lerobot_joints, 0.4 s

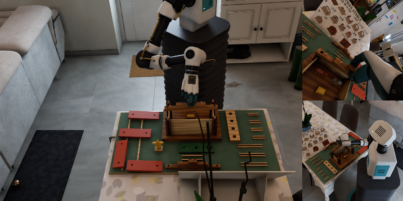R joints -9 39 129 2 -101 56, 341 -425 237, -10 -13 -99, 71 -70 2, 13, tips 15 33 124, 23 61 125, 6 61 125, -10 42 56, -22 42 51. Torso joints 440. Base. Camera 1121 -1241 1254, -60 45 -66, 66 75 -9
{"j1.pos": -9.4, "j2.pos": 39.2, "j3.pos": 129.3, "j4.pos": 2.2, "j5.pos": -101.4, "j6.pos": 55.6, "grip.pos": 14, "thumb_x.pos": 14.6, "thumb_y.pos": 32.8, "thumb_z.pos": 124.4, "index_x.pos": 23.2, "index_y.pos": 60.9, "index_z.pos": 125.1, "middle_x.pos": 5.8, "middle_y.pos": 61.1, "middle_z.pos": 125.2, "ring_x.pos": -10.0, "ring_y.pos": 42.2, "ring_z.pos": 56.0, "little_x.pos": -21.9, "little_y.pos": 41.8, "little_z.pos": 51.2, "t1.pos": 439.8, "forward.pos": 0.0, "left.pos": 0.0, "turn_left.pos": 0.0}

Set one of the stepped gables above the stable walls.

{"j1.pos": -15.9, "j2.pos": 19.0, "j3.pos": 139.6, "j4.pos": -16.7, "j5.pos": -104.4, "j6.pos": 43.3, "grip.pos": 0, "thumb_x.pos": 16.9, "thumb_y.pos": 47.7, "thumb_z.pos": 119.5, "index_x.pos": 22.9, "index_y.pos": 54.1, "index_z.pos": 123.3, "middle_x.pos": 5.6, "middle_y.pos": 55.2, "middle_z.pos": 122.4, "ring_x.pos": -10.5, "ring_y.pos": 41.8, "ring_z.pos": 56.5, "little_x.pos": -21.3, "little_y.pos": 41.0, "little_z.pos": 51.9, "t1.pos": 439.8, "forward.pos": 0.0, "left.pos": -0.2, "turn_left.pos": 0.0}
